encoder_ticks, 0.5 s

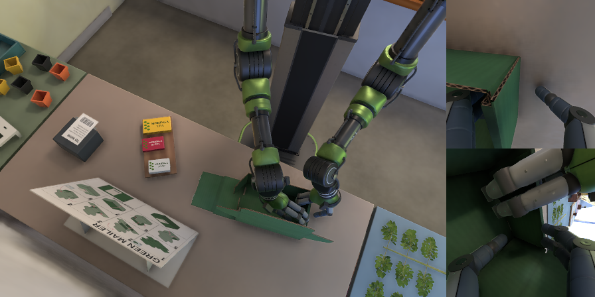R joints -24 12 69 8 -74 -53, 522 81 922, 20 74 -64, 16 62 77, 51, tips 0 -29 145, 12 39 147, -12 39 148. L joints -20 -1 84 -33 -84 -63, 468 128 882, 20 -17 -96, 4 99 -16, 48, tips 0 31 145, 12 -34 146, -12 -34 147. Torso joints 827. Base. Camera 820 -75 1936, -42 -13 -90, -30 95 1
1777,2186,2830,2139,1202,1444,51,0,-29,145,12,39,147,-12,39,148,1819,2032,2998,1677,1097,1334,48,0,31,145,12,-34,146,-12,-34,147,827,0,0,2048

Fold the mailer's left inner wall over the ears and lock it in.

1771,2196,2803,2122,1200,1454,34,0,-29,145,12,8,141,-12,8,142,1820,2020,3115,1680,1009,1277,53,0,36,145,12,-34,147,-12,-34,147,825,0,0,2048
